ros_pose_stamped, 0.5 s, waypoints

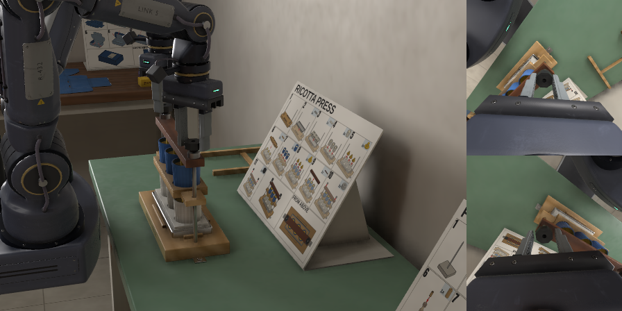R 349 -201 234, 0 0 -100, -59 81 0, 43. L 349 79 234, 0 -1 -100, 76 65 0, 32. Base. Camera 61 -1455 645, 26 91 -32, 96 -28 0
right_pose: {position: {x: 0.3493, y: -0.2006, z: 0.2341}, orientation: {x: -0.309, y: 0.951, z: 0.000, w: 0.001}}
right_gripper: {position: 0.0435}
left_pose: {position: {x: 0.3495, y: 0.0787, z: 0.2342}, orientation: {x: 0.421, y: 0.907, z: -0.003, w: 0.001}}
left_gripper: {position: 0.0323}
base: {forward: 0.0000, left: 0.0000, turn_left: 0.000}

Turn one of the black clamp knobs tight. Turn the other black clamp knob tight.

right_pose: {position: {x: 0.3499, y: -0.2008, z: 0.2344}, orientation: {x: -0.352, y: 0.936, z: 0.000, w: 0.000}}
right_gripper: {position: 0.0453}
left_pose: {position: {x: 0.3496, y: 0.0786, z: 0.2336}, orientation: {x: 0.386, y: 0.923, z: -0.003, w: 0.000}}
left_gripper: {position: 0.0453}
base: {forward: 0.0002, left: -0.0004, turn_left: 0.000}
